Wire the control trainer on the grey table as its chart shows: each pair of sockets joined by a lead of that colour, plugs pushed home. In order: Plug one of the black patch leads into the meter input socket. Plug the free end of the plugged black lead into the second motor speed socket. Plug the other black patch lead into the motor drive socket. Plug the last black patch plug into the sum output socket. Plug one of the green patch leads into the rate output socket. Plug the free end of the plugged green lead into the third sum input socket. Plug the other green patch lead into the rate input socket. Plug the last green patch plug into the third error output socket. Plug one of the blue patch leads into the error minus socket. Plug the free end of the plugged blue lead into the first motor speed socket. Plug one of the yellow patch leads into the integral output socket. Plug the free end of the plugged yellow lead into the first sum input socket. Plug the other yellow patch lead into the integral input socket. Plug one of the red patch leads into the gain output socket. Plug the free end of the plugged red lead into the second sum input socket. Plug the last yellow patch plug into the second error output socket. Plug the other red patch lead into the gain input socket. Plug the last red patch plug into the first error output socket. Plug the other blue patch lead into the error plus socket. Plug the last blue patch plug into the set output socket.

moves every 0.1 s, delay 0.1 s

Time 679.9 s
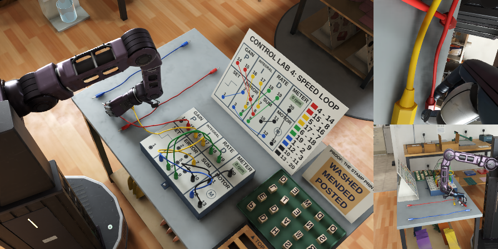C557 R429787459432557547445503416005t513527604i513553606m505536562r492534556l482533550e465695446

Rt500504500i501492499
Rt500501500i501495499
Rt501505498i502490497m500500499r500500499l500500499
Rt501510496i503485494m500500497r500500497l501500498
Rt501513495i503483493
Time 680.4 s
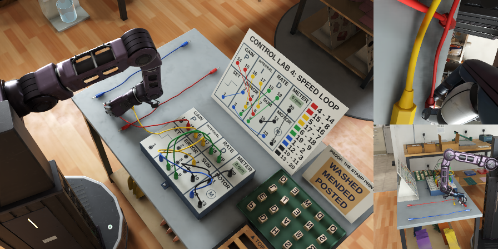C557 R429787459432557547445503416003t513528605i513552607m505536562r492534556l482533550e465695446

Rt501512496i503484494m500500497r500500498l501500498
Rt501512496m500500497r500500498l500500498
Rr500500498l500500498
Rm500500497r500500498l500500498
hold
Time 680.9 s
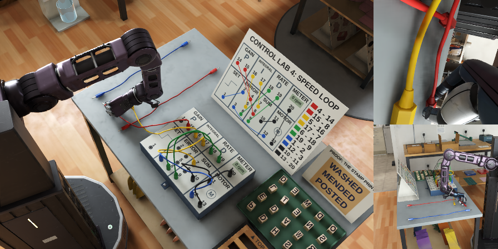C557 R429787459432557547445503416001t513530604i513550606m505537557r492534551l482533547e465695446

Rm500500498r500500498l500500498
Rm500500498r500500498
R500497500500501498500
R501492499500501496500m500501498r500501498l500501499
R503485496498502495500t501510497i502487496
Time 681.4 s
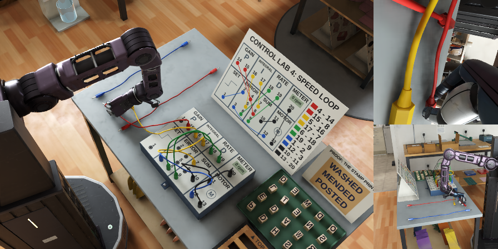C557 R429786459434559547445504417001t513529604i514549606m505537554r492534549l482533544e464692446

R505479493497503493500t501506498i501492497l500501499
R510474488495504490500t500505499i500493498m500500501r499501500
R514471484493504488500
R519469480490506486500t500507498i501494498m500499502r500500501l500500501
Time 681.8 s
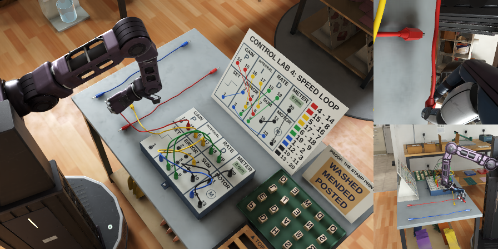C557 R433778455443568546441506419003t513528604i513549606m505538553r492535548l482534543e461682443

R524468477488507483500i501493498r500500501e472457500
R528469473486508481500e470462504
R532473469484509480500t500509497i501491497e471470508
R535479467483510480500t501510497i502490497m500501499r500501499l500500499e477481512
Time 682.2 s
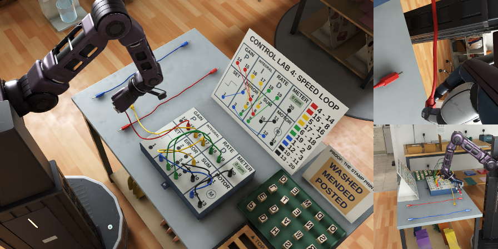C557 R445766444467587537434507425002t513529604i513549606m506537555r492535549l482534544e450664443

R538484466481511480500t501511496i502488496
R540489466480511480500t501512496i502487495m500501499
R541494465480511480500t501513496i502486495m500500499r500500499
R540499465479511480500l500501499
